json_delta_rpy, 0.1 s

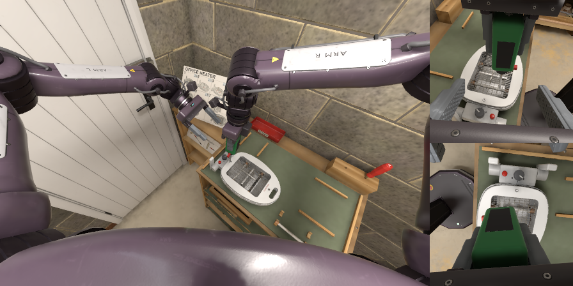R 457 -32 296, 1 0 -100, 90 -43 0, 42. L 502 56 314, -35 -74 -57, -90 44 0, 89. Base. Head 5 54. Camera 131 8 740, 58 5 -81, 9 -100 0

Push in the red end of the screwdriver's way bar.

{"right": {"position": {"x": 0.5, "y": -2.0, "z": -0.8}, "grip": 0.28}, "left": {"position": {"x": -0.9, "y": -0.1, "z": 0.2}}}
